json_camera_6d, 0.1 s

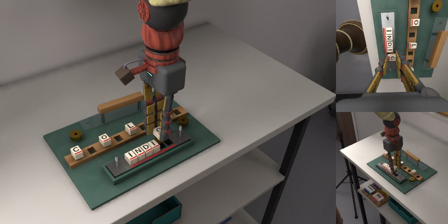R -18 35 779, -4 77 64, -59 -53 61, 23. Camera 597, 3 -77 -64
{"arm": {"position": [-0.018, 0.035, 0.779], "rotation": [-0.806, 0.353, -0.476, -0.591, -0.532, 0.606], "gripper": 0.023}}

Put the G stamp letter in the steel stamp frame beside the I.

{"arm": {"position": [-0.017, 0.038, 0.780], "rotation": [-0.805, 0.353, -0.476, -0.591, -0.532, 0.606], "gripper": 0.020}}
